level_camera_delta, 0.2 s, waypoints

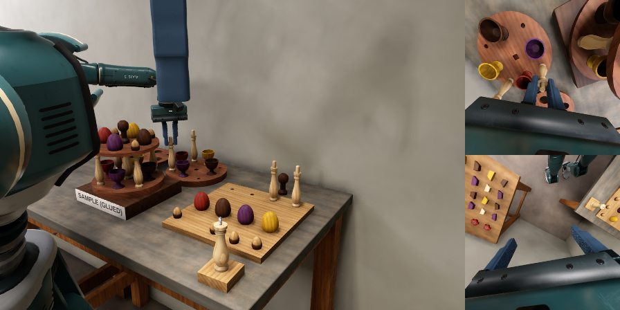R -47 36 308, 0 100 0, -13 0 99, 110. L -207 365 1190, -1 100 0, -95 0 -30, 18. Base. Camera 492, 0 33 94, 100 1 0

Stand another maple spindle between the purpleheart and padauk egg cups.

L500505500500500500514 B500500500
